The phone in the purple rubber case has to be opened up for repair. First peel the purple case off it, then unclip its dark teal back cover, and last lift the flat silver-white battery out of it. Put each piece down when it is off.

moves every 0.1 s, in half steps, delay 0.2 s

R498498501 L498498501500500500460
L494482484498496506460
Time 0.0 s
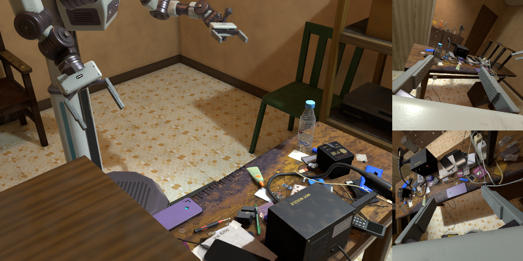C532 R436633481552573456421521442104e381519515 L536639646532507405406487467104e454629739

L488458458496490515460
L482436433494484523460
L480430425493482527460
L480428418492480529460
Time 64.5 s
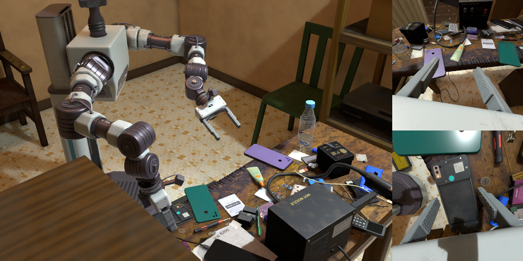C532 R474716470521597512549500413087e411639495 L526692552553540425415526454080e495655670

hold
hold
R495494503
R494490500
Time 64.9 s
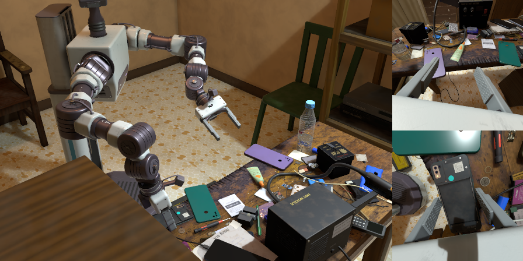C532 R474716469521597512549500413077e411640495 L526692551553540426415526454080e495655670

R492490500
R488494499
R490500499
R496502499500500500511
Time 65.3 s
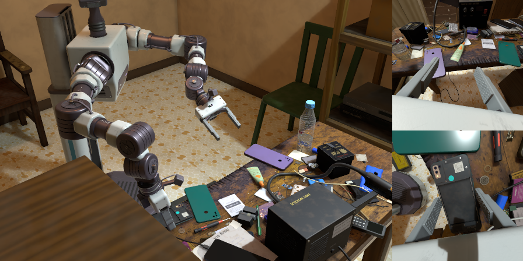C532 R473716469521597512549500413076e410640495 L526692551553540426415526454080e495655670

R498502501
hold
hold
hold
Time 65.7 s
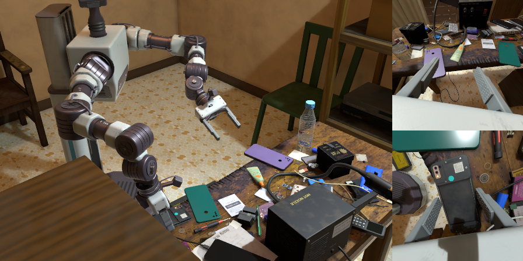C532 R472716469521597512549500413081e410640495 L526692551553540426415526454080e495655670

R498500501
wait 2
R498496501 L498494501
R498486501e504488501 L499484502e497492497
R498470501e504472501 L499468502e499474498
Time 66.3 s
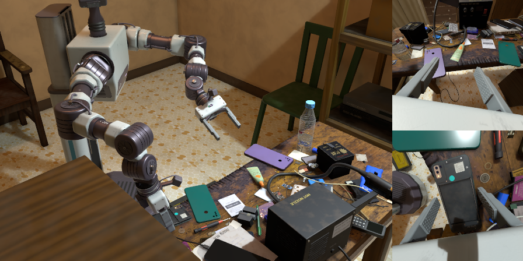C532 R472716469521597512549500413087e410640495 L526692552553540426415526454080e495655670

R497452503e504458501 L499452504e499458498
R497442503e506452502 L497442503e499452496
R497444503e506452502 L497444503e499454496
R497454503e506458502 L498456501e497462495
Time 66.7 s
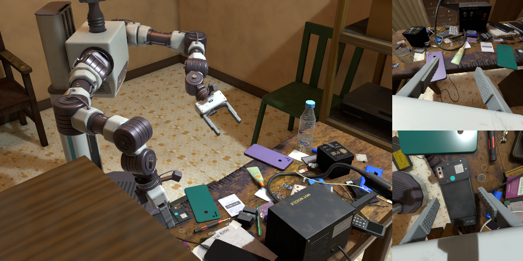C532 R472710469521597512549500413087e410636495 L527685551553540425415526454080e495650670

R499460504e506458502 L498462501e498462493
R499462502e506460502 L498460501e497462495
R499462502e504460501 L498462501e499464496
R495462503e504462501 L498462501e499466496
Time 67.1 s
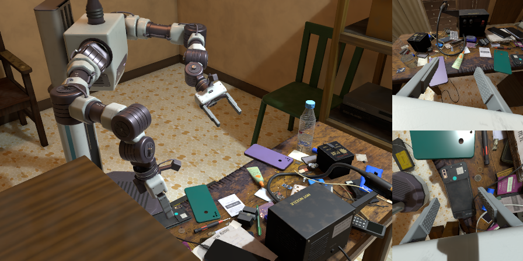C532 R472701469521597512549500413087e410627495 L527677551553540426415526454080e495642670

R497464503e504464501 L499466502e497466495
R497460503e506460502 L497460503e499462498
R497460503e504458501 L497460503e497462497
R499464504e504456501 L497466503e497466495
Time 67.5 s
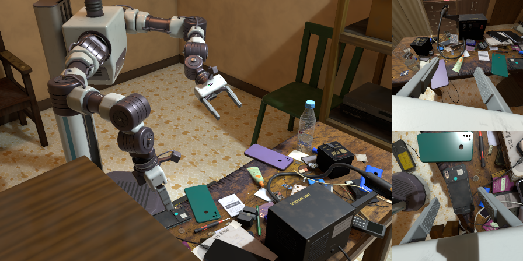C532 R472694469521597512549500413087e410620495 L527670551553540425415526454080e495634670

R497480503e504472499 L499482502
hold
hold
hold
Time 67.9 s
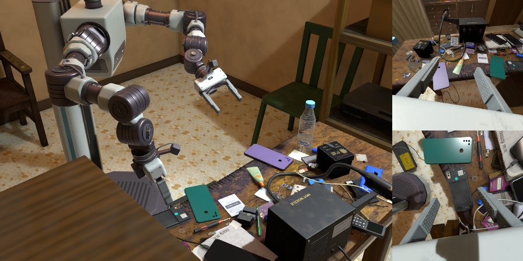C532 R472689469521597512549500413087e410613495 L527664552553540426415526454080e495628670

hold
R497496503
L497496503
hold
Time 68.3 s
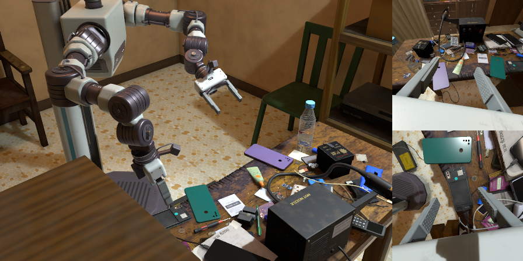C532 R472689469521597512549500413087e410613495 L527665551553540426415526454080e495628670

hold
hold
hold
hold
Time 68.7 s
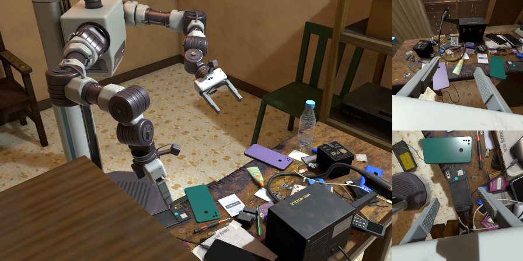C532 R472689469521597512549500413087e410613495 L527664551553540426415526454080e495628670

hold
hold
hold
hold
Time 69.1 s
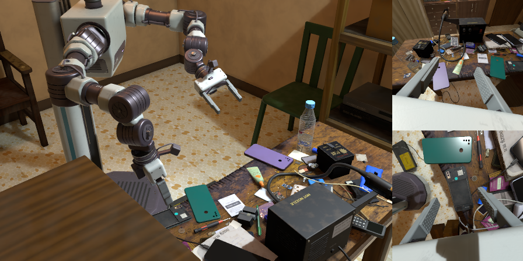C532 R472689469521597512549500413087e410613495 L527664551553540426415526454080e495628670

done
